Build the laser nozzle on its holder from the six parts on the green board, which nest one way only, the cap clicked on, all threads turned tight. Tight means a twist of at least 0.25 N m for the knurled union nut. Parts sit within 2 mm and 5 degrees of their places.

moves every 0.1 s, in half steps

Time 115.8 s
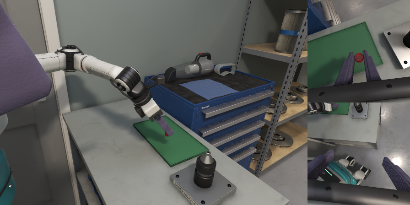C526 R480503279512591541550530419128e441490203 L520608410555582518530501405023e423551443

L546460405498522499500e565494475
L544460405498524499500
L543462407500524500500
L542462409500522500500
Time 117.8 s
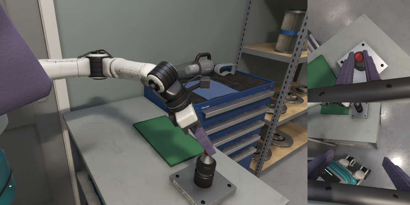C526 R480503279512590541550530419128e441490203 L545597371558582500501500400023e454550424

L500512500e500498500
L500514500
L500520500
hold
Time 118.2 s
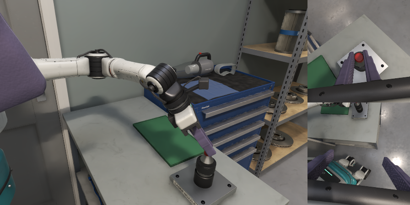C526 R479503279512590541550530419128e441490202 L545597371559581500501500400023e453550424

L500520500
L500516500
L500508500
L500502500
L500500500
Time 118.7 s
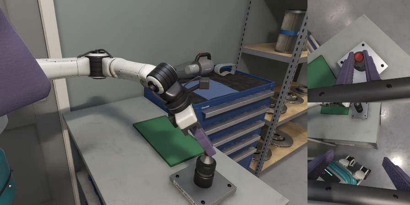C526 R480503279512590541550530419128e441490202 L545597371558581500501500400023e453550424

L500498500
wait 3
L500498500500500500526
hold
hold
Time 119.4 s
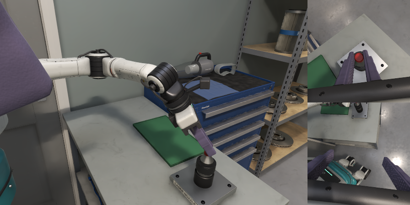C526 R480503279512590541550530419128e441490203 L545597371558582500501500400026e454550424

hold
hold
hold
L498498499500500500540
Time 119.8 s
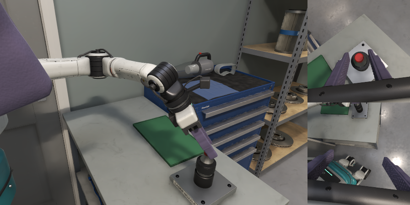C526 R480503279512590541550530419128e441490202 L545597371558582500501500400059e454550424

L489482501500500500540
L479462501500500500540
L463446498500500500539
L450436498
